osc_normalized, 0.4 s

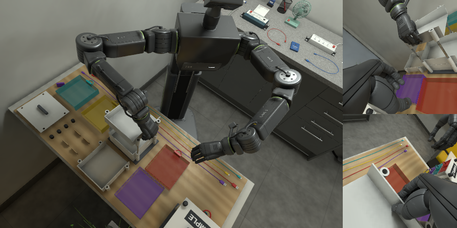R 454 -285 231, -12 -23 -97, 54 80 -26, 0, tips 14 34 104, 17 45 105, 3 43 105, -10 40 102, -23 42 92. L 571 -89 261, 0 -23 -97, -3 97 -23, 26, tips 13 -20 104, 17 -59 105, 3 -58 105, -10 -59 102, -23 -60 92. Base. Camera 821 -325 1010, -49 17 -85, 10 99 14

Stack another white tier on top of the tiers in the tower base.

[-0.005, -0.006, -0.042, 0.052, -0.046, 0.000, 1.00, -0.003, -0.007, 0.006, 0.000, 0.000, 0.000, 0.000, 0.000, 0.000, 0.000, 0.000, 0.000, 0.000, 0.000, 0.000, 0.000, 0.000, 0.000, 0.000, 0.000, 0.000, 0.36, 0.000, 0.000, 0.000, 0.000, 0.000, 0.000, 0.000, 0.000, 0.000, 0.000, 0.000, 0.000, 0.000, 0.000, 0.000, 0.000, 0.000, 0.000]
